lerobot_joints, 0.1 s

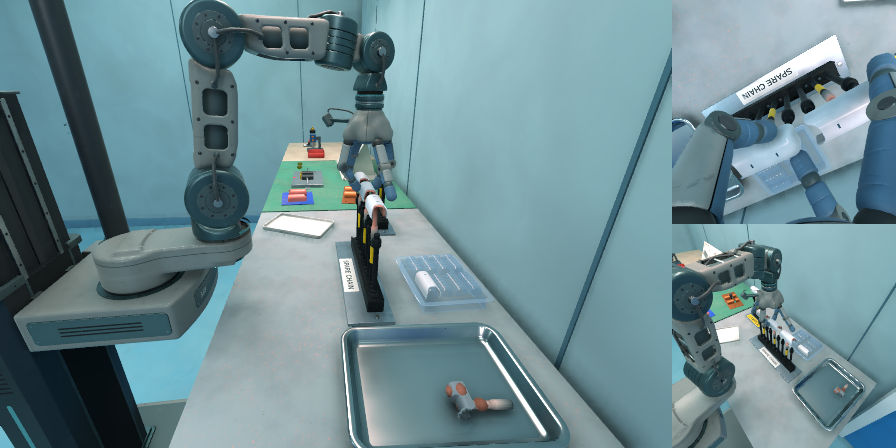R joints -7 -6 -1 101 -1 80 0, 536 92 232, 0 0 -100, 97 23 0, 27, tips 0 -23 157, 107 0 151, 0 23 157, -114 0 147. Torso joints 535. Base. Camera 381 -592 435, 11 91 -40, 99 -12 0
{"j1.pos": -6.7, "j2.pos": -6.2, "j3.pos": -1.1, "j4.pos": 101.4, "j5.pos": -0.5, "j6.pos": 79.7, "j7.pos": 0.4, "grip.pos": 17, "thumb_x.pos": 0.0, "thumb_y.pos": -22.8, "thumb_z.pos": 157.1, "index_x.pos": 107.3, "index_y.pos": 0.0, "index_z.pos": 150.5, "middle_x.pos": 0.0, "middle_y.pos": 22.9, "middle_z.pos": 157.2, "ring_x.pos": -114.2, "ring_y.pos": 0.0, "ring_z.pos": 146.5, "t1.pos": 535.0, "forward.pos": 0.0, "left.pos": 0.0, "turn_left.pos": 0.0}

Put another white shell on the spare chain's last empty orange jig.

{"j1.pos": -6.7, "j2.pos": -6.2, "j3.pos": -1.1, "j4.pos": 101.4, "j5.pos": -0.6, "j6.pos": 79.7, "j7.pos": 0.4, "grip.pos": 19, "thumb_x.pos": 0.0, "thumb_y.pos": -25.8, "thumb_z.pos": 157.1, "index_x.pos": 108.8, "index_y.pos": 0.0, "index_z.pos": 150.5, "middle_x.pos": 0.0, "middle_y.pos": 24.9, "middle_z.pos": 157.2, "ring_x.pos": -114.1, "ring_y.pos": 0.0, "ring_z.pos": 145.9, "t1.pos": 535.0, "forward.pos": 0.0, "left.pos": 0.0, "turn_left.pos": 0.0}
